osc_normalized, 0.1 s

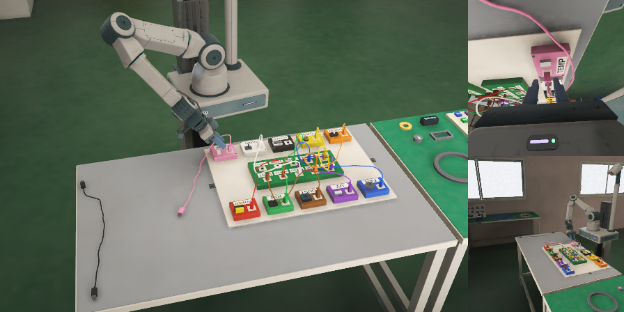R 311 -46 79, 10 61 -79, -99 15 0, 29. Base. Camera 1777 -586 1241, -73 29 -62, 38 93 0

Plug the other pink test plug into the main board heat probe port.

[0.023, -0.064, 0.069, -0.069, 0.006, 0.048, 0.46, 0.000, 0.000, 0.000]
